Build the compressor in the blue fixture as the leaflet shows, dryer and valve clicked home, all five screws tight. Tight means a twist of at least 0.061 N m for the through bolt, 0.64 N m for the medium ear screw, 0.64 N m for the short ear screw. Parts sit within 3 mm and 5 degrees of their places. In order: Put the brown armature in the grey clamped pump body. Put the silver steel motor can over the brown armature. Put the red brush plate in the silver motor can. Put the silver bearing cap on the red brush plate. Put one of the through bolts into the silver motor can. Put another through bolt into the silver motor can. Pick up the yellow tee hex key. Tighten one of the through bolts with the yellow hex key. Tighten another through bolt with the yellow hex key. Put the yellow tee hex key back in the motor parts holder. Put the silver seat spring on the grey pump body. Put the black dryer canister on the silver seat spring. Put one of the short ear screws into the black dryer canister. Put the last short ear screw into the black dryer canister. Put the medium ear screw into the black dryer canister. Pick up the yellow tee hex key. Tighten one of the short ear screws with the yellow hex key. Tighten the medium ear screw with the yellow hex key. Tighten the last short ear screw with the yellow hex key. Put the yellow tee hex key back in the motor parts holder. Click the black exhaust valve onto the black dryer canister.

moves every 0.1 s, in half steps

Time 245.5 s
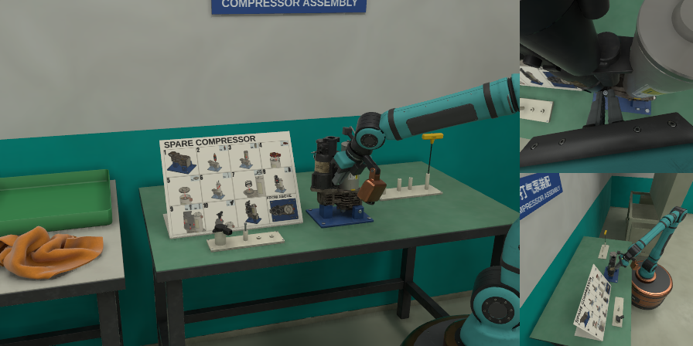C519 R562648646469582547584500555007

R501496498502500501500
hold
R501498498
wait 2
R501500498
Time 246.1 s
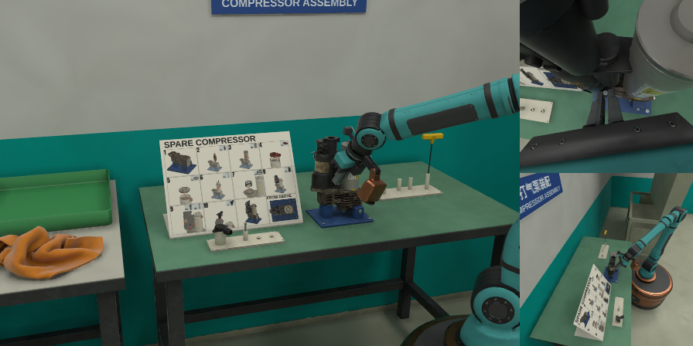C519 R562647646468582548584500555007

R501504498
R501506498
R501508498
hold
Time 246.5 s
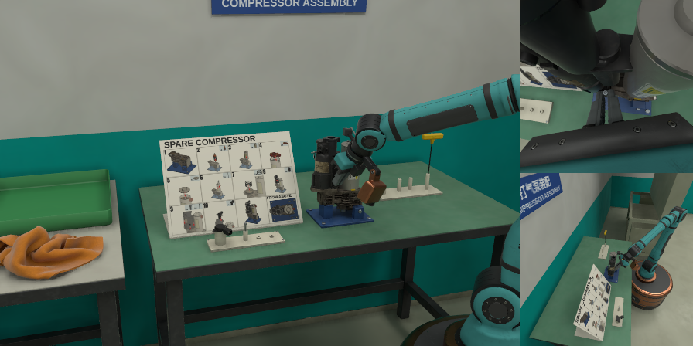C519 R562648646468582548584500555007

hold
R501500498
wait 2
R501502498
R501504498
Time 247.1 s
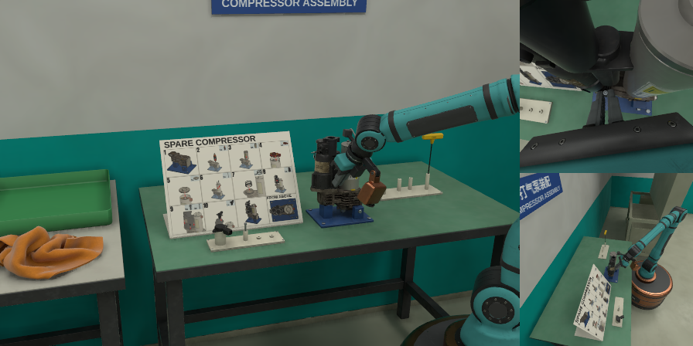C519 R562649646468582548584500555007

R501508498
R501508498
hold
hold
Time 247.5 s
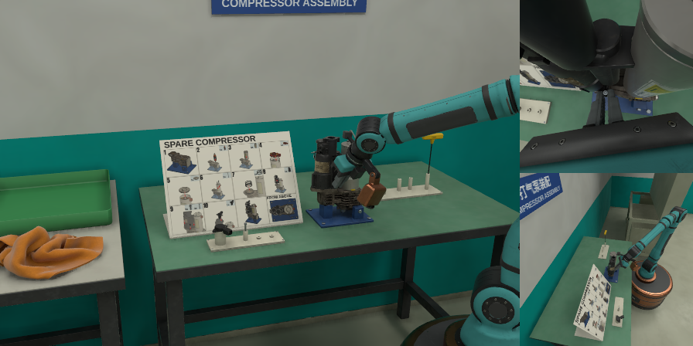C519 R562651646468582548584500555007

hold
hold
R501498498500500500514
R501498498500500500506
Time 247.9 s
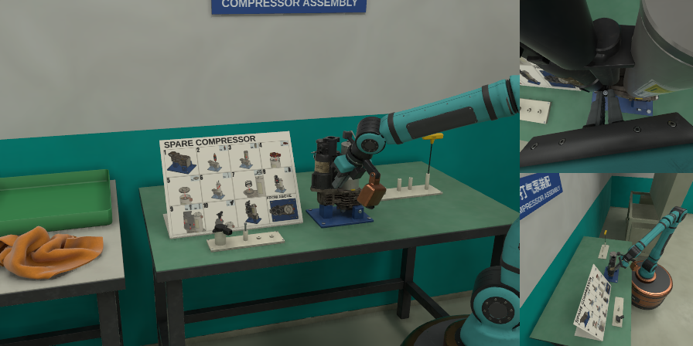C519 R562651646468582548584500555008

hold
hold
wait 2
R505484491
R510468482
